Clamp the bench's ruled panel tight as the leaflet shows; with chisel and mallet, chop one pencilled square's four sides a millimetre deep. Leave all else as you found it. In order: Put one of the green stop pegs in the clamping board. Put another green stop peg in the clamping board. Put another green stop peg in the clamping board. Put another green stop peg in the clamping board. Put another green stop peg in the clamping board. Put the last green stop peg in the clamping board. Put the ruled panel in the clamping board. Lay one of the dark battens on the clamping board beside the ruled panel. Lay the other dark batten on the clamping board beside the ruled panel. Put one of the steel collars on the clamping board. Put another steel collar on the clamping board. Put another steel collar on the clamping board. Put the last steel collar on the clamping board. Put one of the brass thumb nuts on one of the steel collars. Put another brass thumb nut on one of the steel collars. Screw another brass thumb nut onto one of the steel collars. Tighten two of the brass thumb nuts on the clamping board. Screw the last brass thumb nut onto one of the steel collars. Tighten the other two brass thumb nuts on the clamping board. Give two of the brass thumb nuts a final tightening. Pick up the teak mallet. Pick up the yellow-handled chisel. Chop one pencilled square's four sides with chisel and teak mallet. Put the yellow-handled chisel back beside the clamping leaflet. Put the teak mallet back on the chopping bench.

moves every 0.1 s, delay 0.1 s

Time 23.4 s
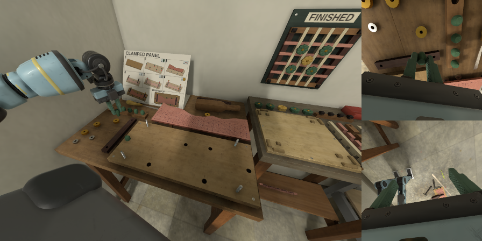C541 R617574235500600500588500452110e627539161 L428589363499600501566500576021e378543306 E529541

L534501456
L535501456
L535502457
Re499500500 L534504457e507495507
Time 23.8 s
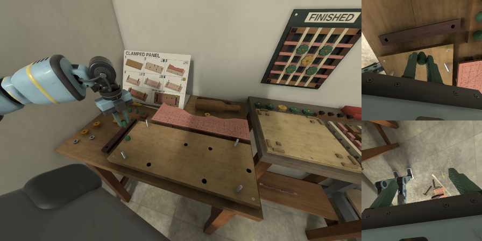C541 R617574235500600500588500452110e627539161 L443590345499600501566500576021e377543304 E529541

L534505457
L534506457
L534508457
L533510458
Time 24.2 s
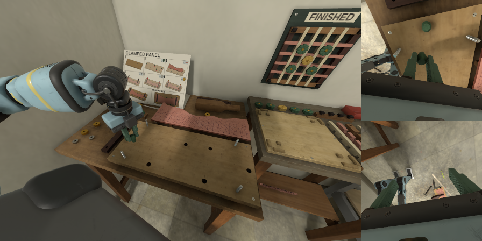C541 R617574235500600500588500452110e627539161 L457592326499600501565500576021e381541308 E529541

L530511462e523494518
L525509469
L516506479
L507503491
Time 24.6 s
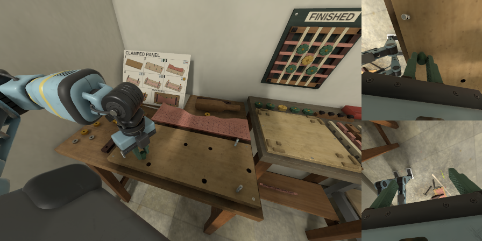C541 R617574235500600500588500452110e627539161 L469596310499600501565500576021e393539317 E529541

hold
L500500500
hold
L503501498
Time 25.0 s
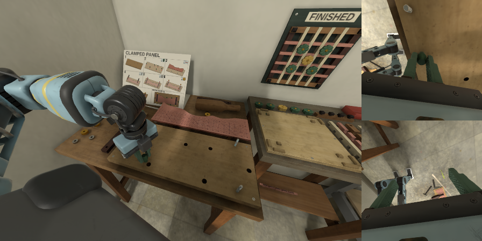C541 R617574235500600500588500452110e627539161 L470596310500600500565500576021e393539317 E529541

L507504495
L508506494
L505506496
L501506499
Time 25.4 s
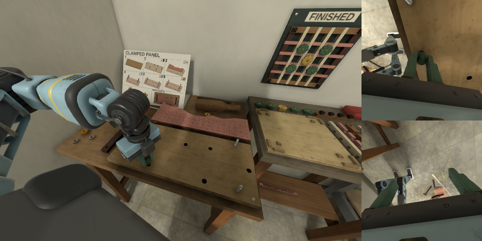C541 R617574235500600500588500452110e627539161 L472598308500600500566500576021e396539319 E529541

L499508500
L499510500
L500512500
L500509500
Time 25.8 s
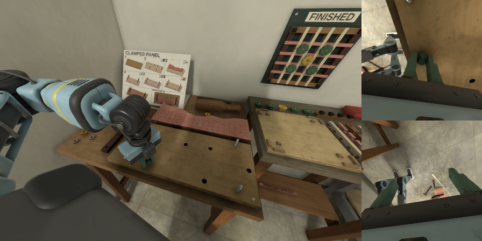C541 R617574235500600500588500452110e627539161 L472602308500600500565500576021e396541319 E529541

L500504500
L500501500
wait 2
L500501500500500500511
hold
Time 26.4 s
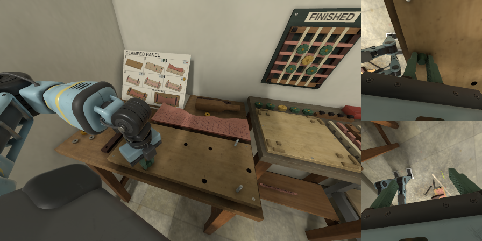C541 R617574235500600500588500452110e627539161 L472603308500600500566500576021e397542320 E529541

hold
hold
L499493501
L498480503
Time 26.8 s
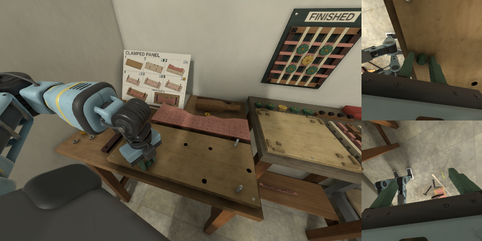C541 R617574235500600500588500452110e627539161 L472604308500600500565500576032e397542320 E529541

L492475514
L483481530
L475488541e474499482
L473490544
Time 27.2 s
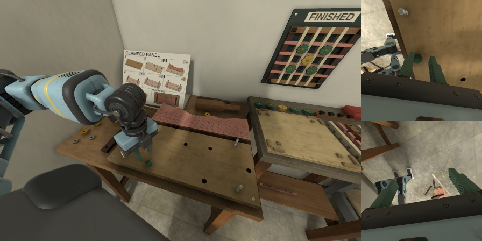C541 R617574235500600500588500452110e627539161 L469595314500600500566500576032e391540316 E529541

L473492544500500500503
L473494544
L472497545
L472498545
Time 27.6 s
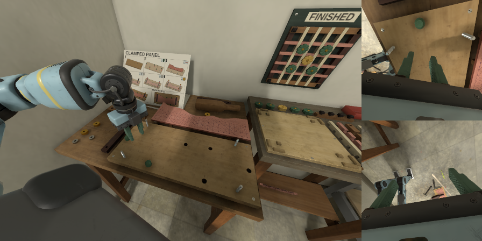C541 R617574235500600500588500452110e627539161 L457591333500600500566500576035e383541310 E529541

L473499545
L473499545e501499500
L473500545e503497502
L473502545e506497505
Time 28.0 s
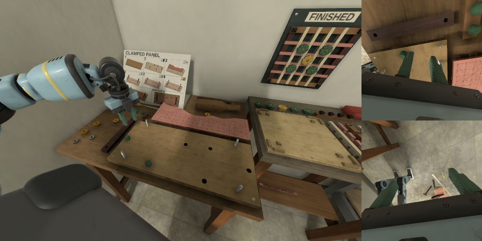C541 R617574235500600500588500452110e627539161 L445591353500600500565500576035e382542309 E529541

L473504545
L473505545
L473506545
L473508545
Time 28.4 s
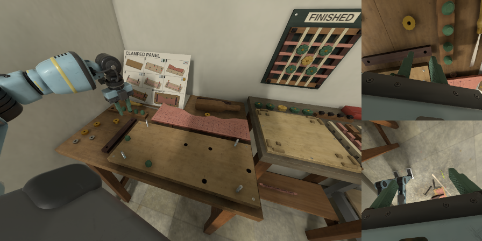C541 R617574235500600500588500452110e627539161 L433592372500600499566500576035e385542312 E529541

L477509540
L482508532
L488506522
hold
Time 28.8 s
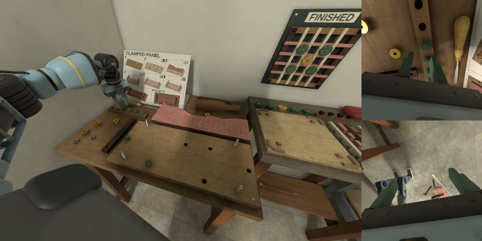C541 R617574235500600500588500452110e627539161 L423596389501600499565500576035e393542318 E529541

hold
hold
L500500500
L500503500
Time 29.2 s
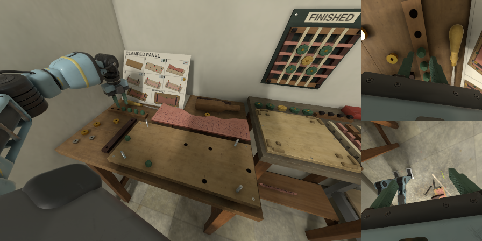C541 R617574235500600500588500452110e627539161 L421596391500600500566500576035e395543319 E529541

L500510500
L500514499
L500515499
L500511500
